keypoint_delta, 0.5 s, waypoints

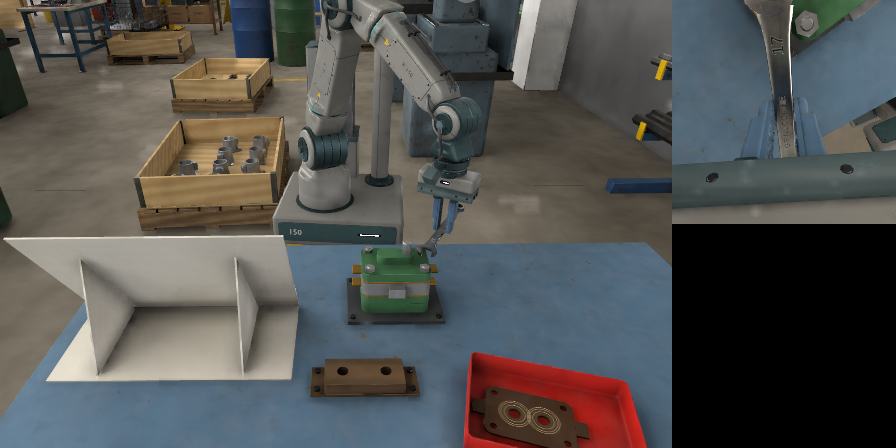R 216 495 833, 0 100 0, -86 0 52, 16. Base. Camera 635, -1 51 86, 100 1 0

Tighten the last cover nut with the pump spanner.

R497520494488500509515500492 B500500500
